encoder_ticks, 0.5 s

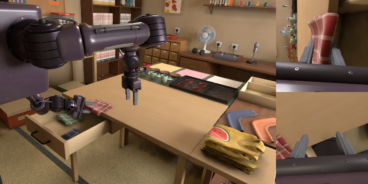R joints 98 30 -113 89 -71 3 -11, 534 -150 892, 8 -3 -100, -34 -94 0, 59. L joints 42 36 -117 101 66 -40 -38, 465 68 792, 90 -22 -37, -37 0 -93, 32. Torso joints 729. Base. Camera -202 -709 1332, 75 53 -39, 60 -80 6
3169,2384,767,3062,1242,2078,1927,59,2525,2463,720,3199,2798,1594,1614,32,729,0,0,2048

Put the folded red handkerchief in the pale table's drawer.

3169,2384,767,3062,1242,2078,1927,60,2529,2471,718,3209,2792,1597,1614,26,729,0,0,2048
